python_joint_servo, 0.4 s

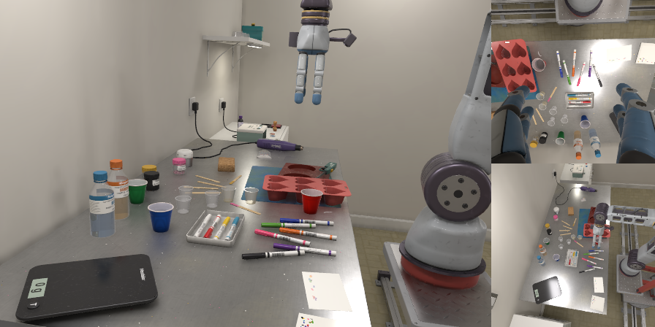R joints 9 -13 109 0 83 -99, 621 -53 343, 0 0 -100, 0 100 0, 126, tips 18 -74 147, 18 74 147, -18 74 147, -18 -74 147. Torso joints 357. Base. Camera 605 890 423, 15 -95 -26, -98 -17 5
arm.servo_j([0.163, -0.218, 1.910, 0.000, 1.450, -1.733])
arm.gripper.move(0.126)
arm.move_thumb(0.018, -0.074, 0.147)
arm.move_index(0.018, 0.074, 0.147)
arm.move_middle(-0.018, 0.074, 0.147)
arm.move_ring(-0.018, -0.074, 0.147)
torso.move(0.357)
base.move(0.000, 0.000, 0.000)

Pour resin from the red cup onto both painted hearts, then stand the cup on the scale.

arm.servo_j([0.223, -0.214, 1.979, 0.000, 1.377, -1.630])
arm.gripper.move(0.111)
arm.move_thumb(0.018, -0.062, 0.147)
arm.move_index(0.018, 0.062, 0.147)
arm.move_middle(-0.018, 0.062, 0.147)
arm.move_ring(-0.018, -0.062, 0.147)
